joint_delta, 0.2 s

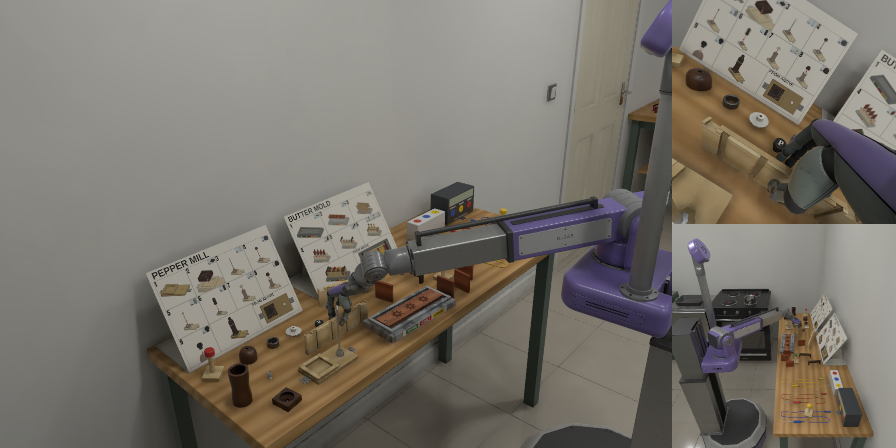R joints -48 83 238 -28 -55 65, 646 571 921, 1 17 -99, 100 -6 0, 25, tips 15 28 122, 21 67 123, 4 68 123, -8 31 78, -18 32 70. Torso joints 699. Base. Camera -365 1608 1865, 63 -66 -40, -74 -67 -5

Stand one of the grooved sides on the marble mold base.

R500500500500500500496t500505500i500497500m500496500r500500500l500500501 B500500500
